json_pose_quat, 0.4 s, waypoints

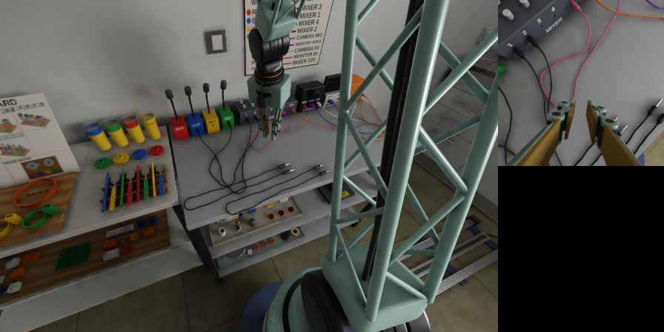R 619 -139 105, 8 -14 -99, -79 -62 2, 25. Base. Head -22 47. Camera 53 181 607, 63 -25 -74, -37 -93 0
{"arm": {"position": [0.619, -0.139, 0.105], "rotation": [0.045, 0.896, -0.436, 0.067], "gripper": 0.025}, "base": [0.000, 0.000, 0.000], "head": [-0.382, 0.828]}

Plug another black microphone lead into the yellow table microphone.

{"arm": {"position": [0.530, -0.153, 0.106], "rotation": [0.083, 0.765, -0.636, 0.061]}}
